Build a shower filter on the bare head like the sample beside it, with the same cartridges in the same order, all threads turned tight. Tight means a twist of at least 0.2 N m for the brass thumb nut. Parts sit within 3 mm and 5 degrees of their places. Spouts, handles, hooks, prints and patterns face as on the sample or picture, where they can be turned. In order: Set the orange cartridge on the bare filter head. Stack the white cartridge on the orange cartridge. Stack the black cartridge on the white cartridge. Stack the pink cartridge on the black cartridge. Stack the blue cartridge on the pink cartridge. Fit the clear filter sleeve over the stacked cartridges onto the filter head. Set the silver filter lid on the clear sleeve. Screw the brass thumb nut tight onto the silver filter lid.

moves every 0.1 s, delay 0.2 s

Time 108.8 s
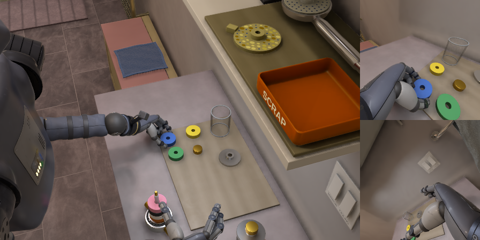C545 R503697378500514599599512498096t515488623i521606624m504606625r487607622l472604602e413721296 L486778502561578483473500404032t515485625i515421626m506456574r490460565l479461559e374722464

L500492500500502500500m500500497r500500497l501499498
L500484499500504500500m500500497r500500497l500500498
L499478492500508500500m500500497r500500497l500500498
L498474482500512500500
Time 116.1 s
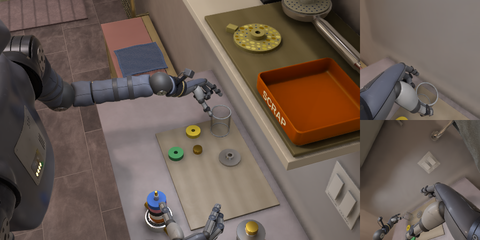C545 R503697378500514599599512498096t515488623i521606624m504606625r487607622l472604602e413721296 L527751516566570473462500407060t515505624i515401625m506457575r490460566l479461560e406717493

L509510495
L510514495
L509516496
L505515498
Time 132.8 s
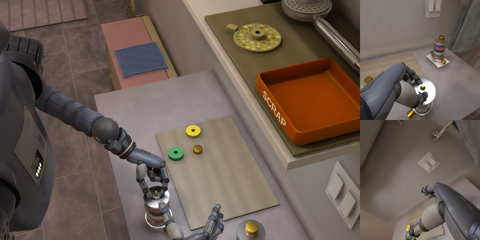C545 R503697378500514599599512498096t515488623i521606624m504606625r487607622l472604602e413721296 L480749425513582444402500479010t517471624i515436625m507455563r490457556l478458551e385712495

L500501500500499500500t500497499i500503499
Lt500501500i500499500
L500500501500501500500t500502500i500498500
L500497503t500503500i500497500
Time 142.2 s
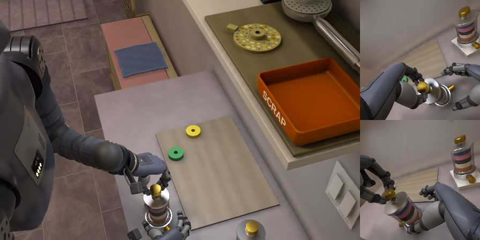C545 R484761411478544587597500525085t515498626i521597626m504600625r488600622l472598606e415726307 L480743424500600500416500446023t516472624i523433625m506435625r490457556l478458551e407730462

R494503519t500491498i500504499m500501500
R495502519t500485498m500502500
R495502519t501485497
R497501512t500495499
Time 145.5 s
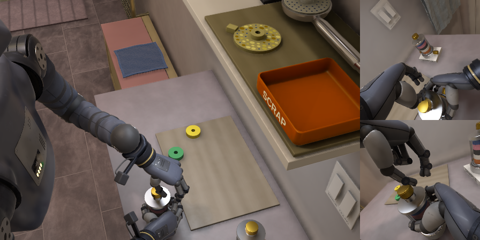C545 R481764425478542588597499525059t517508624i521581625m504584625r488584621l473581610e414729319 L488744419500600500402500522019t517464621i523429625m506431625r490457556l478458551e416722484

L502501520t495512502
R499505500 L512501518t494507501
L518501509t493501500
L519500501t492495500
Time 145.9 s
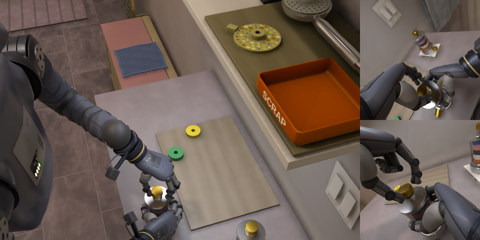C545 R481764425478542588597499524059t516509624i521581625m504584625r488585622l473581610e415729319 L484745424500600500402500522036t525482624i523429625m506431625r490457556l478458551e412719490

L516500491t492489500
L511500484t496484499
L501500481t503481499
L493500482t511481499
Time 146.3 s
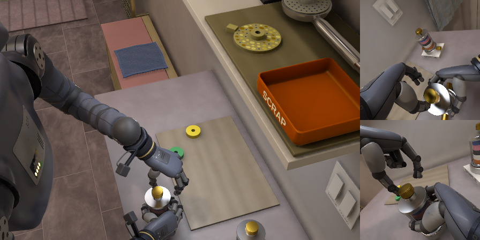C545 R481764425479543588597499524059t516509624i521581625m504584625r488585622l473581610e415729319 L490745425499600500402499522046t510491624i523429625m506431625r490457556l478458551e416719489

L485500487t516485500
L481501494t518492500
L483502504t517503502
L488503514t514515505
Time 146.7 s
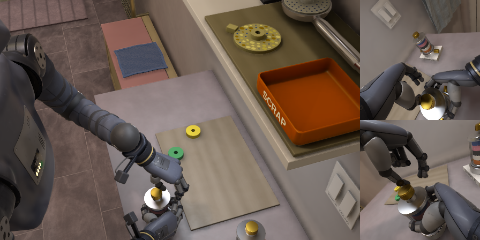C545 R481763424478542588597499524059t516508624i521580625m505583625r488584621l473581610e415729319 L489745421500600501402500522025t500470621i523429625m506431625r490457556l478458551e416721486

Rt497536493i499486498m500490498 L497504518t509522507
L505504517t503529508
L512504511t498534508
L515505503t495536507
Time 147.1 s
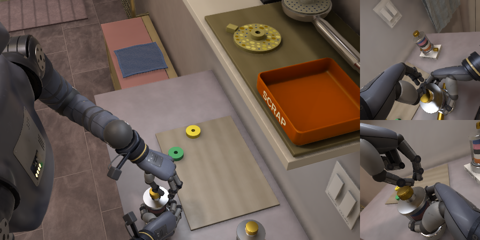C545 R480764425478542588597499525059t517507624i521580625m505582625r488583621l473581610e414729320 L485744423501600500402501522007t524452616i523429625m506431625r490457556l478458551e412719490

L515506492t494534506
L512507484t492530503
L499506478t491523501
L485504477500499500500t492516500
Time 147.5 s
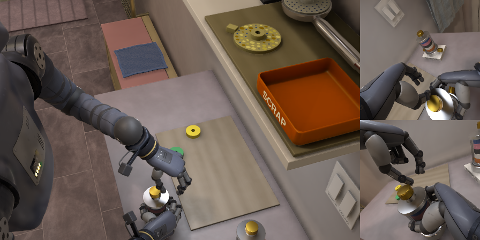C545 R480764425478542588597499525059t517508624i521580625m505583625r488583621l473581610e414729320 L492744424500600500402500521030t525475623i523429625m506431625r490457556l478458551e417719488

L473504488500492500500t494513500
L470503504500485500500t494509500e473505494
L479500517500483499500t498496500m500499500e475501501
L490500523500482500500t502485500m500498500r500501502l500500503e480500502
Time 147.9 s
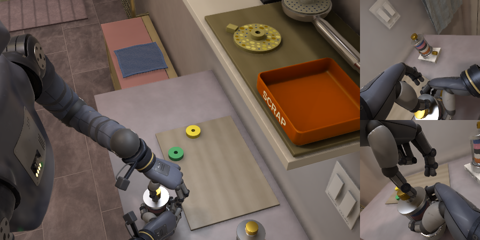C545 R480764425478542588597499525059t517507624i521580625m505583625r488583621l473581610e414729320 L487745416499600500401499516047t514493625i523429625m506431625r490457556l478458551e416723481

L496500516500482500500t503485499r500502506l500501504
Rt496536493 L498500506501483500500t502489499r500501504l501502506
L500500501501489501500r500501506l500501503
Lr500501505l500500502
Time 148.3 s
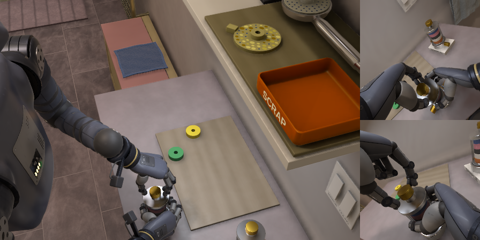C545 R480764425478542588597499525059t517508624i521580625m505583625r488584622l473581610e414729319 L480745424500600499401500489038t514482625i523429625m506429625r490458558l478459553e407724480

L502500500500500500500r500502503l500500502
Lr500500502
L501501500t500497500i500503500m500504500r500500501l501501502
Lt500496500i500504500m500505500
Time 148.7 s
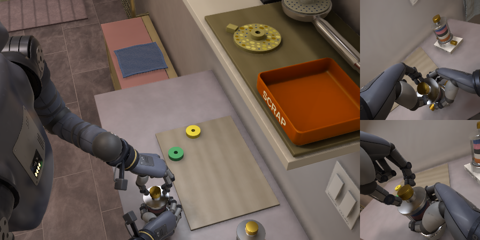C545 R480764425478542588597499525059t516508624i521580625m505583625r488584622l473581610e414729320 L480745424500600500402500480033t515478624i523429625m506429625r490460565l478460557e406726476

L501501500500501500500t500496500i500504500
Lt501500500i500499500m501500500
L502501501500503500500t501495499i500501500m500501499r500500499
L502501500500522500500t501488497i500504499m500504498r500500497l500500497
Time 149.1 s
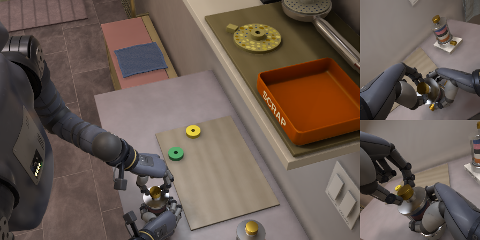C545 R480764425478542588597499525059t516508624i521580625m505583625r488584622l473581610e414729320 L480745424500600500402500480027t515475624i523433625m506434625r490460566l479461559e406725477

L502501500500542500500t501484496i499507498m499507498l501500497
L502501501500551500500r500500497
L502500501500553501500t501485496i499508498m500507498r500500497l501499498
L501500501499554501500l500500498
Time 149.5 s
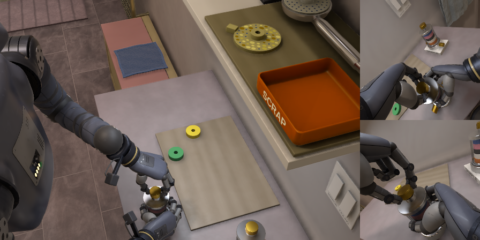C545 R480764425478542588597499525059t516508624i521580625m505583625r488584622l473581610e414729320 L480745424500600501401500513023t515472624i523433625m506435624r490460563l479461557e408720488

L501501501499553501500i499509498r500500497l500500498
L501501501499553501500t500486496r500500497l500500498
Rt495536493i500485498 L500500501499553501500
L500500501499553501500r500499498l500499498
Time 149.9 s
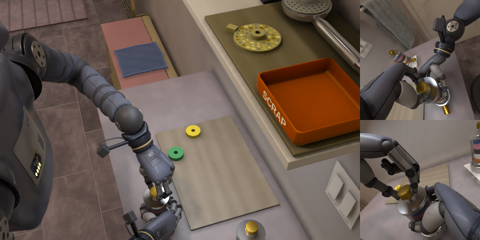C545 R481764425478542588597499525059t516508624i521580625m505583625r488584622l473581610e414729320 L480746424500600501441499581023t516471624i523433625m506435625r490460560l479460555e421703508

L500501501499554501500
L500501501500554501500
L500500501500550501500r499499499l500499499
L500500502500531501500
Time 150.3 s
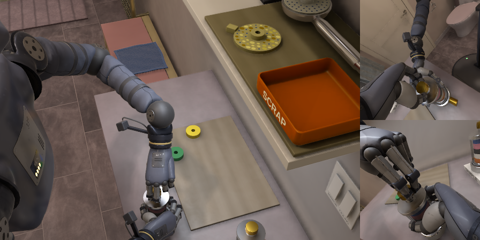C545 R481764425478542588597500525059t516508624i522580625m505583625r488584622l473581610e414729320 L480746424500600500517500599023t515471624i523432625m506434625r490459558l479459552e438696508

L500500502500511501500
Lr500499499
hold
Lt502490498i500507499m500506498
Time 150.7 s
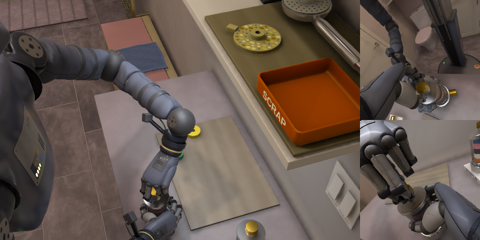C545 R481764425478542588597500525059t516508624i522580625m505583625r488584622l473581610e414729320 L480745424500600500561500580023t514471624i523433625m506434625r490459557l478458551e448696501

Lt501497499i500502499m500502499
L500500502501495500500t500501500i500499500m500499500r500501500
L500500502501476500500t500502500i499498500m500498500
L500500502500457500500t501503500i500497500m500497500
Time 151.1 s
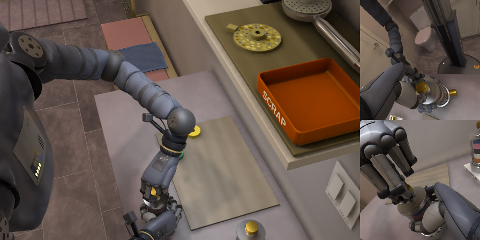C545 R481764425478542588597500525059t516508624i522580625m505583625r488584622l473581610e414729320 L480745424500600500561500579023t513472624i524433625m506434625r490458556l478458551e448696501

L500500501500447500500i500497500
L501500501500445500500
L502500500500447499500i500501500e461506510
L502500499499450499500i500501500
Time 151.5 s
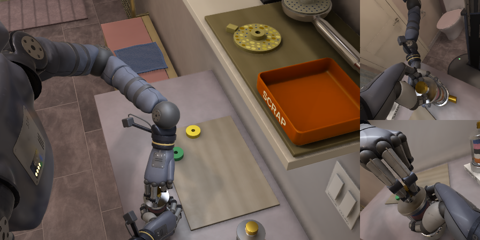C545 R480764425478542588597500525059t515508624i522580625m505583625r488584622l473581610e414729320 L480746424499600501510499599030t514475624i523429625m506429625r490459556l478458551e436696508

L502499499499466499500
hold
hold
Rt497536494i498485498r501494499 L501501500500500500500
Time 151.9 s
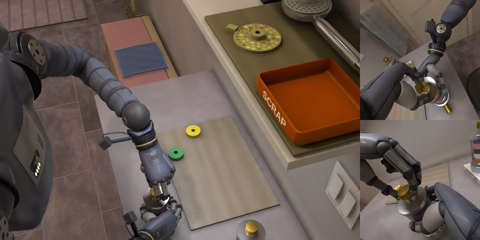C545 R480764425478542588597500525059t515508624i522580625m505583625r488584622l473581610e414729320 L480745424500600500445500584031t514475624i523429625m506430625r490459556l478458551e423700510

hold
L501500500t501499501i500502500m500502500r500501507l501502507
Lt501491501i500511500m500510500r500501510l501503508
L501501500500501500500t501495499i500503499m500503499r500500507
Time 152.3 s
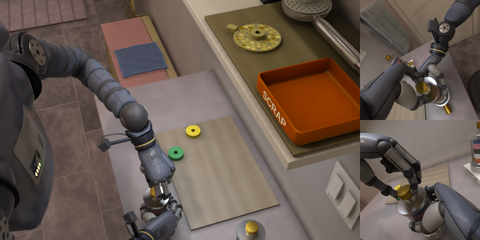C545 R481764425478542588597500525059t515508624i522580625m505583625r489584621l473581610e414729320 L480745424500600500444500583031t514475624i523429625m506430625r490459556l478458551e422700510

Lt502484495i499508498m499507497r500499501l500500501
L500502501500499501500t503470488i498513495m499512494r500500497l500500497
Lt504467486i498517494m499515493r500500497l501500497
L501502500500502500500t504466486i497519494m500518493r500500497l501499497
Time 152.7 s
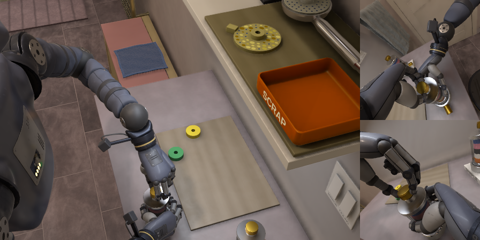C545 R481764425478542588597500525059t515508624i522580625m505583625r489584621l473581610e415729320 L480745424500600500444500583025t515473624i524432626m506433625r490460565l479461559e423700510

L501502500500515500500i497519494r500500497l501499498
L501501500500531500500t504467485l500500498
L501502500500540500500r500499497l500500498
L501502501500542501500
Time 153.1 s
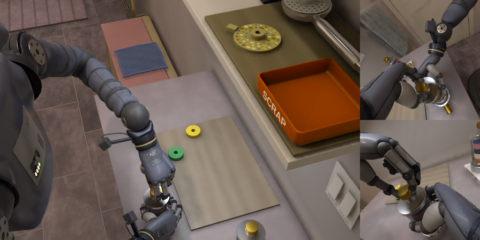C545 R481764425478542588597500525059t515508624i521580625m505583625r489584621l473581610e415729320 L480745424500600500452500587022t515470624i523433625m506434625r490460561l479460555e424699511

L500502501500543501500
L500502500500542501500m499518492r499499498l500499498
L500501500500528501500
L500501501500511500500
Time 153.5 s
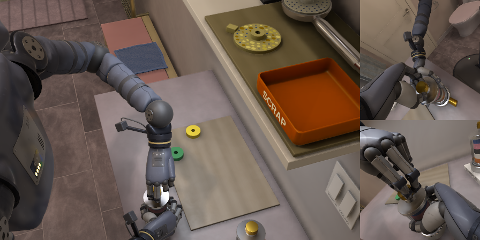C545 R481764425478542588597500525059t515508624i521580625m505583625r489584621l473581610e415729320 L480746424501600500512500599022t515470624i523433625m507433625r490459558l479460553e437695509

L499501501r500499499l500499499
Rt498536493m500489499r500494500
L500501501501500501500t503471488i498516495m499515494
Lt501487497i499507499m500507498
